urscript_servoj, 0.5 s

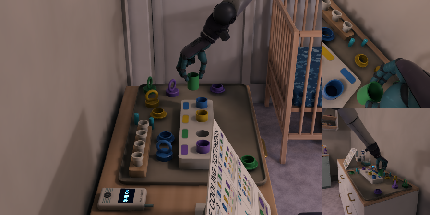R joints 62 74 55 99 73 -21 -136, 581 -132 130, 0 0 -100, 99 17 0, 32, tips 15 22 124, 24 69 125, 6 69 125, -10 41 57, -22 41 52. Torso joints 893. Base. Camera 665 1368 839, 2 -87 -48, -100 0 -4
servoj([1.0742, 1.2929, 0.9596, 1.7218, 1.2657, -0.3746, -2.3776])
rq_move(170)
set_thumb([0.015, 0.022, 0.124])
set_index([0.024, 0.069, 0.125])
set_middle([0.006, 0.069, 0.125])
set_ring([-0.010, 0.041, 0.057])
set_little([-0.022, 0.041, 0.052])
set_torso([0.893])
set_base([0.000, 0.000, 0.0000])

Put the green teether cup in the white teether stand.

servoj([0.9186, 1.3491, 1.0991, 1.8687, 0.9782, -0.6626, -1.9716])
rq_move(208)
set_thumb([0.017, 0.043, 0.119])
set_index([0.022, 0.058, 0.123])
set_middle([0.005, 0.059, 0.121])
set_ring([-0.011, 0.043, 0.056])
set_little([-0.021, 0.042, 0.051])
set_base([0.000, 0.000, -0.0001])
